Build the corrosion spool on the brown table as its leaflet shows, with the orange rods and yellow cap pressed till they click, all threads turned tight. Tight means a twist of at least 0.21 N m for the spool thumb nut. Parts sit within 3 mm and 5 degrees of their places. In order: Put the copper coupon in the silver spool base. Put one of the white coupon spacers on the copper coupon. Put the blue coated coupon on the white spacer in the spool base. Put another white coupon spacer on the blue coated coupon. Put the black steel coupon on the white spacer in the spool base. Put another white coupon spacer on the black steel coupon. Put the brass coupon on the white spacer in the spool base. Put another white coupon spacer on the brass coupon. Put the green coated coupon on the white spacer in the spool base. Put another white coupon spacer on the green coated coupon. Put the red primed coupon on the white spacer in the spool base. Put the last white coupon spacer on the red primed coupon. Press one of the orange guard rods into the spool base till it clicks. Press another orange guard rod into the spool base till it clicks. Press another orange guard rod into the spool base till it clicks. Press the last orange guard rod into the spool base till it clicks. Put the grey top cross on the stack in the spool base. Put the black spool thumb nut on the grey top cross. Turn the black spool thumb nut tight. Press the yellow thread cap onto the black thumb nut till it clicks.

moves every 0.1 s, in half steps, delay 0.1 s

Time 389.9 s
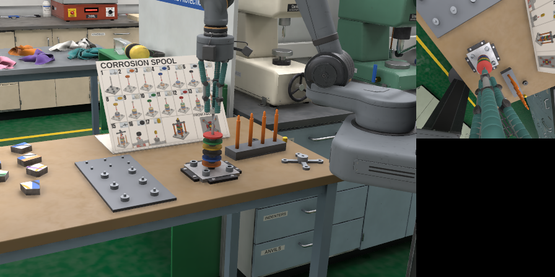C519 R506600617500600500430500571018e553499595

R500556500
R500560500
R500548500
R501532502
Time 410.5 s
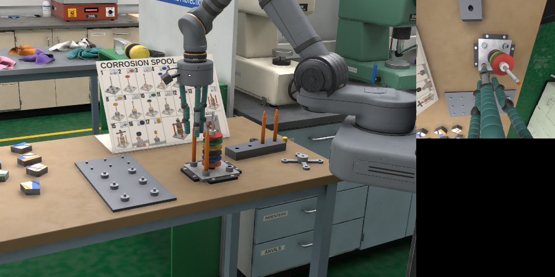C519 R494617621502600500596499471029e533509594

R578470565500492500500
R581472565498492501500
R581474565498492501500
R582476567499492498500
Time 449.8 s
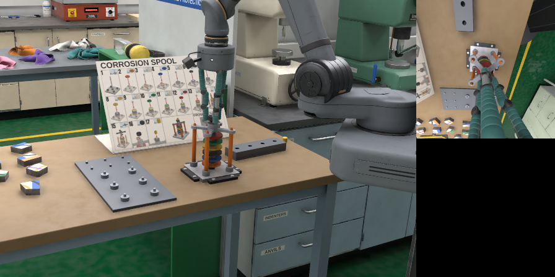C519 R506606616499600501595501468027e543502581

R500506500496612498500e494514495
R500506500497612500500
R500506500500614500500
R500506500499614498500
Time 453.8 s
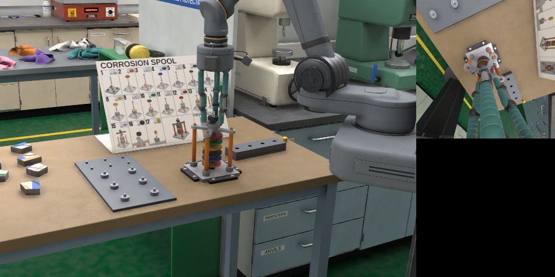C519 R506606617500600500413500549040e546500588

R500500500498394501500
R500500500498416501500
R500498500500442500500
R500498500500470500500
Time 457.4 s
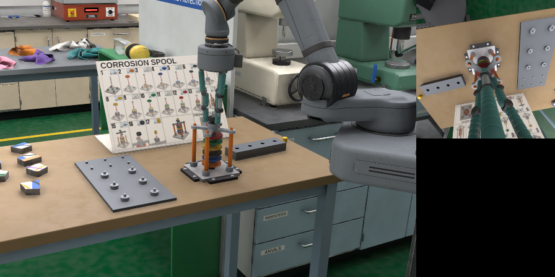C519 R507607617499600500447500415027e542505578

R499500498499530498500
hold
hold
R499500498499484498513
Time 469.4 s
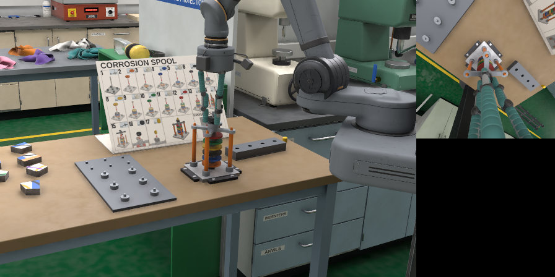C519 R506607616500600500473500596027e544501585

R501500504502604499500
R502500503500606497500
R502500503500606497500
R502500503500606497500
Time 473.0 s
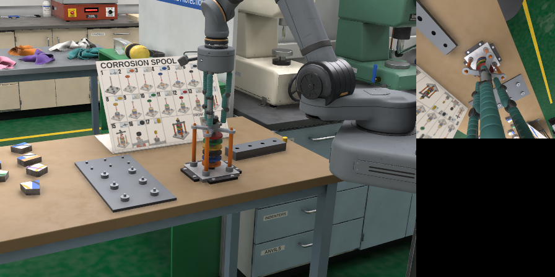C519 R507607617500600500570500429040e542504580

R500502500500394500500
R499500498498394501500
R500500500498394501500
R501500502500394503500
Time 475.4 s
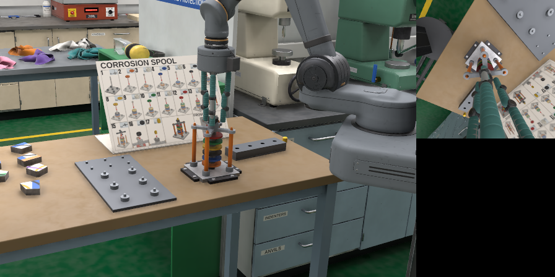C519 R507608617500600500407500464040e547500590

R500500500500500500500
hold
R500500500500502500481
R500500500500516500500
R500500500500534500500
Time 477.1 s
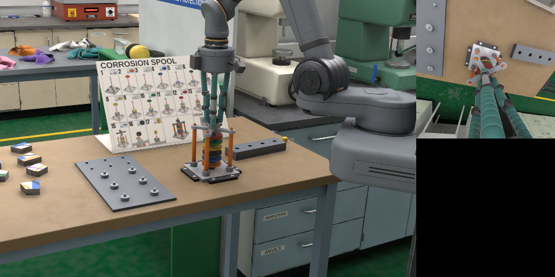C519 R506608616499600500515500599027e544501585

R501500502500604497500
R501500502500602497500
R501500502500602497500
R501500502500604497500
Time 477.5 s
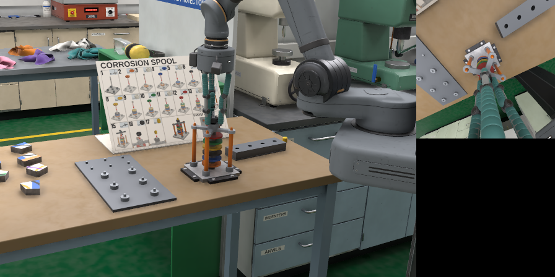C519 R506608616500600500579500561027e543502583

R502500503499604498500
R502500503499604498500
R502500503500604497500
R502500503500606497500
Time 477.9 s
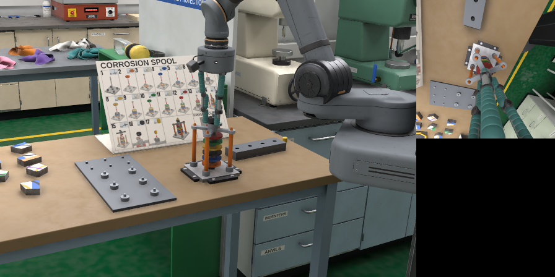C519 R506608616499600500599501489027e542503581

R502500503499606498500
R502500503499604498500
R502500503499604498500
R502500503499602498500
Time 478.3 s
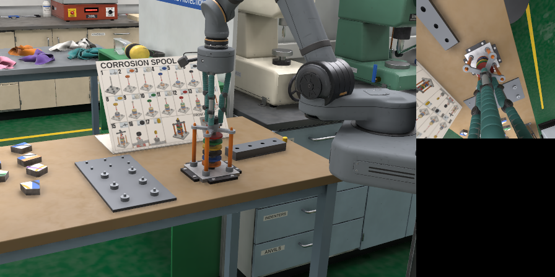C519 R506608616499600500564501424027e542504580

R504500502499584498500
R504500502499560498500
R504500502499534498500
hold
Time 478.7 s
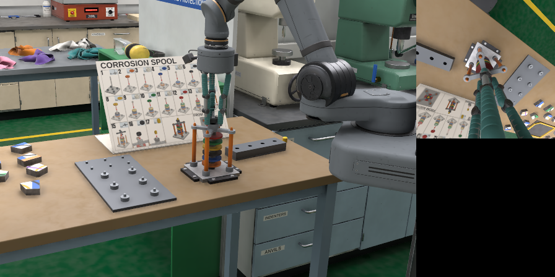C519 R506608616499600501517501401027e542505579

hold
R503500500499502498524
R503498500
hold
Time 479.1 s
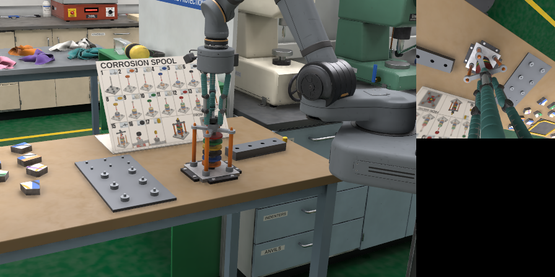C519 R506608616499600500515500401030e542505579

R502492503
R500474500500496500500
R501450502500490500500
R514432517500482500500
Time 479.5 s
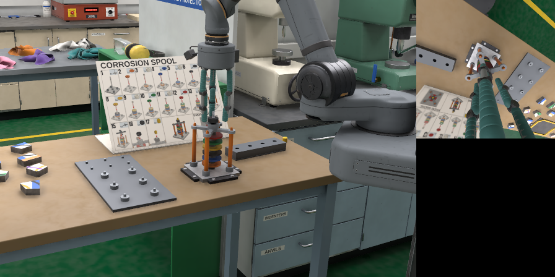C519 R507602617500600500517501402051e544503578

R528428536500474500500
R546458558497472500500
R558494571497474500500
R563526578500478500500
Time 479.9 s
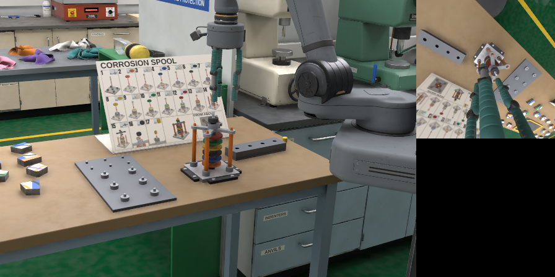C519 R516593628500600500536500407051e549501583

R564540575500482500500
R564544572500482500500
R564544575500482500500
R561544575500482500500
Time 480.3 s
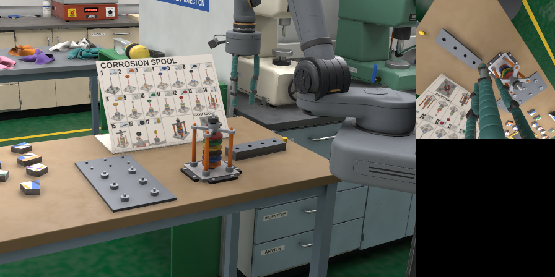C519 R530602643500600499548499412051e553503596

R560544573503484500500
R561544572503484500500
R561546572503482500500e519532565
R560550573501482502500
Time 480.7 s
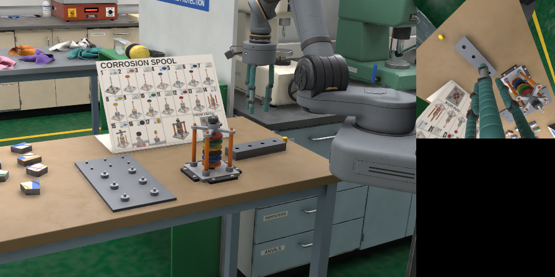C519 R541610657500600499558500418051e556507607

R559554569500484500500
R557556570502484499500
R555556566503482500500
R554558565503482500500
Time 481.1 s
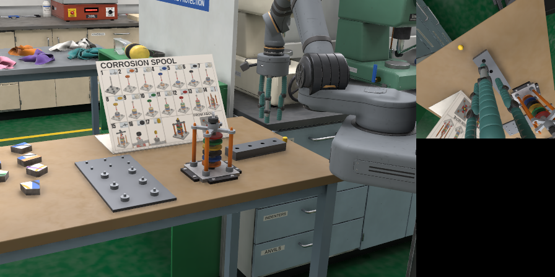C519 R556624674500600499569499428051e563517626

R553560563503482500500
R546558558503484500500
R539550548503488500500
R529534533503492500500
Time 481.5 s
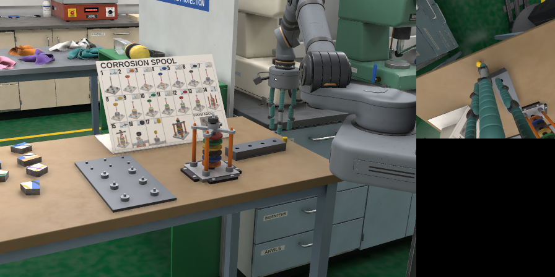C519 R566636686500600499577499436051e569527639

R517520520503494500500
R507508510
hold
R500500500500500500500
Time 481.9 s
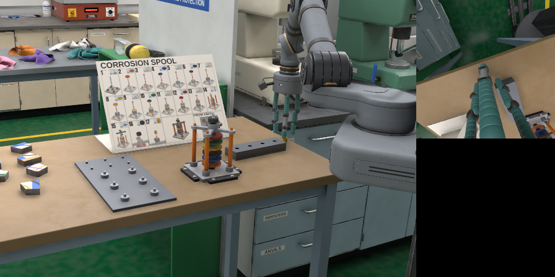C519 R568639689500600500579500439051e571529642

hold
hold
R503514500
R507526500
R507532500
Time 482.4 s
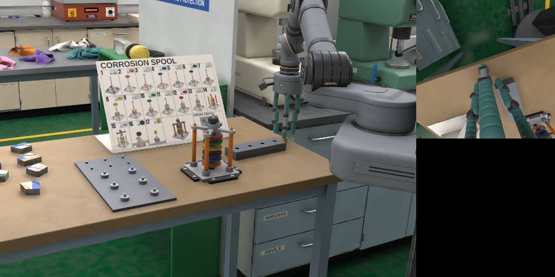C519 R569641688500600500579500439051e571531643

R503526500
R500516500
hold
hold
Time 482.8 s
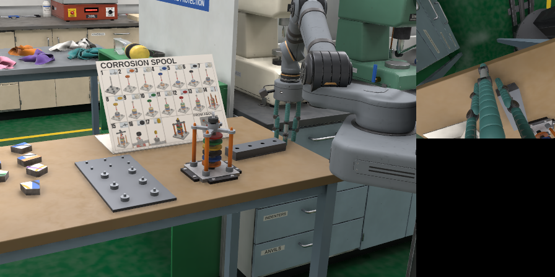C519 R569645689500600500579500439051e571533644

R500500500500500500460
R500500500500500500460
R500500500500500500460
R500502500500500500464
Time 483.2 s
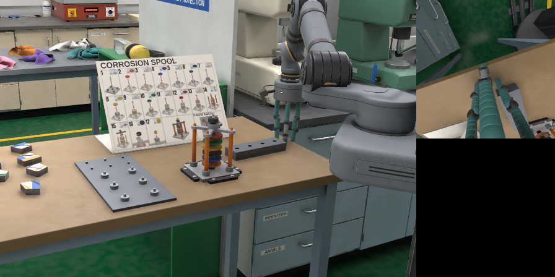C519 R570645689500600500579500439040e571533644

hold
hold
hold
hold
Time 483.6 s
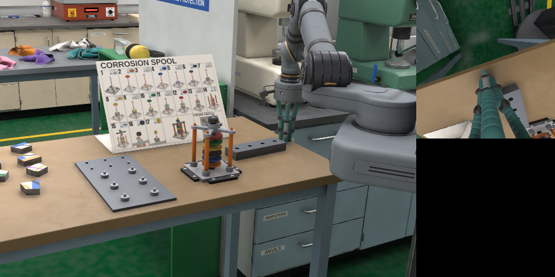C519 R570645689500600500579500439015e571533644

hold
hold
R499496498
R497474495
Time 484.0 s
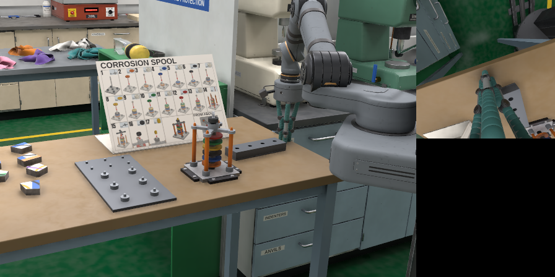C519 R570645689500600500579500439014e571533644

R490450490
R471440467
R452446443
R439452428
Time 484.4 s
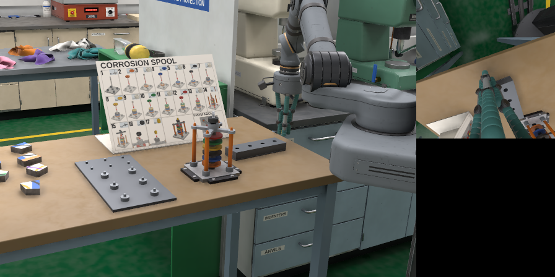C519 R565635684499600501579501439014e568524635

R436456425
R436458425
R436458425
R435458426
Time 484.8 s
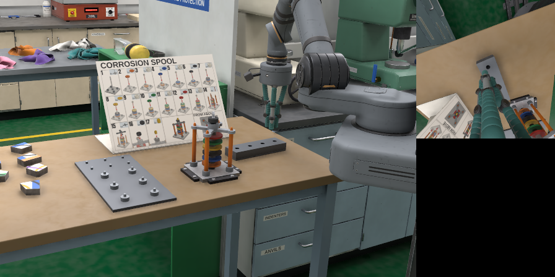C519 R552626668500600501579501439014e559514620

R435458426
R436458425
R436456425
R436456425
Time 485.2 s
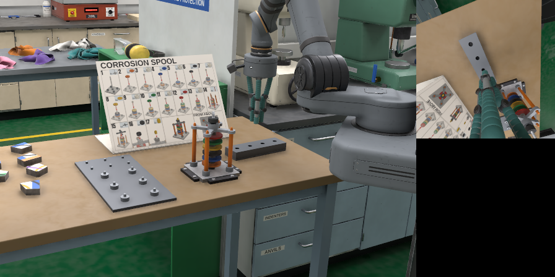C519 R539617654500600501579501439014e554509608

R436458425
R436460425
R436458428
R436458428
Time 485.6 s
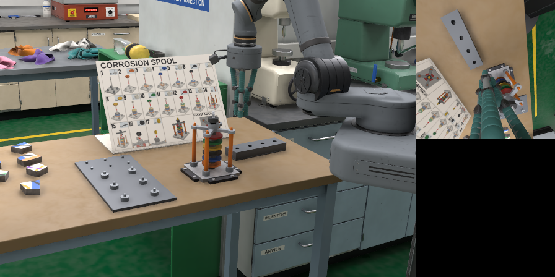C519 R526608638500600501579501439014e550504594

R437458429
R447466437
R460474450
R473482470497500500500
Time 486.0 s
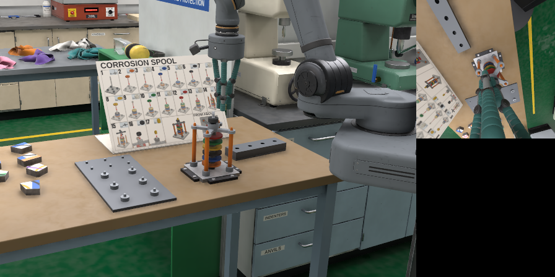C519 R513600623500600501579501439014e547501582

R485490486
R494498495
hold
hold
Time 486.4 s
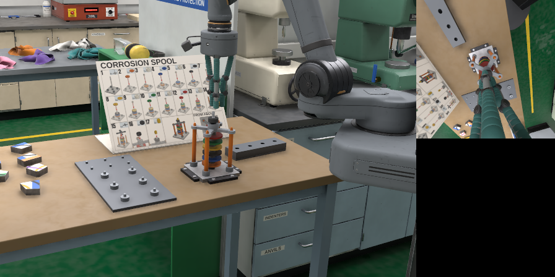C519 R509597619500600500579500438014e546501579

hold
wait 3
R493502493
R488504487
R488506487
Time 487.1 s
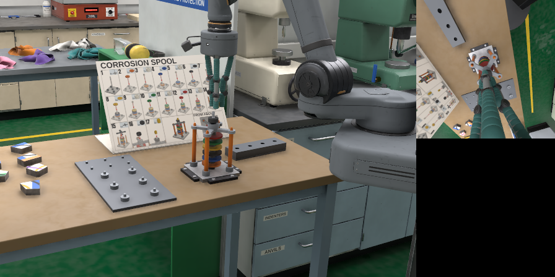C519 R508597618500600500579500438014e545501579

R494506492
R499506498
R501506502
R500506500
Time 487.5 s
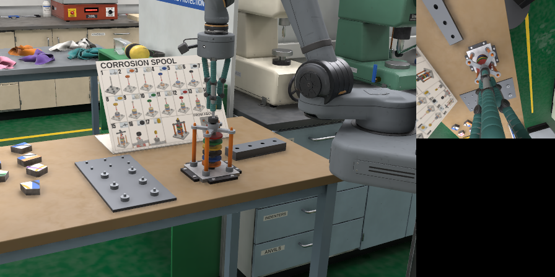C519 R506598617500600500579500439014e544501578

R500508500
R500510500
R500512500
R500514500
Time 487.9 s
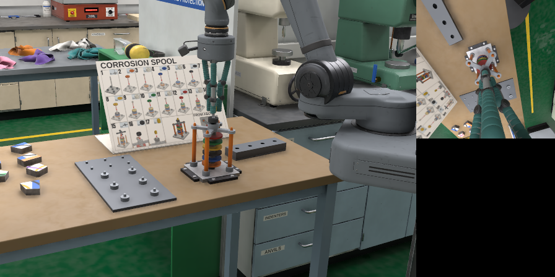C519 R507600617500600500579500439014e544502579

R500514500
R500510500
R500512500
R500514500
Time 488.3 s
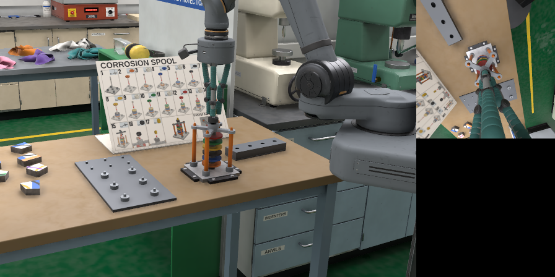C519 R506602616500600500579500439014e543502579

R500516500
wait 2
R501508502
R500500500
R500498500
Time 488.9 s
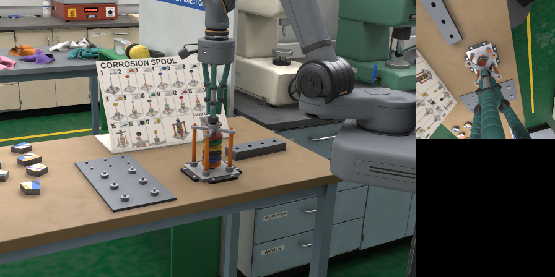C519 R506602617500600500579500439014e543502579

R501496502
hold
hold
R500496500500500500525
R500490500
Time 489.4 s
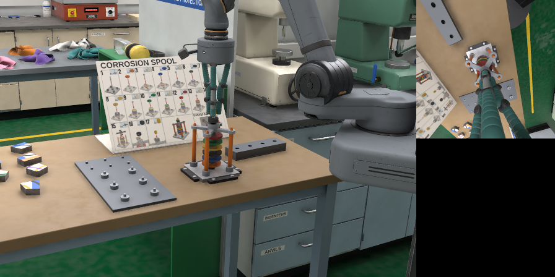C519 R506602617500600500579500439014e543502579

R500472500
R500456500
R500436500
R500422500
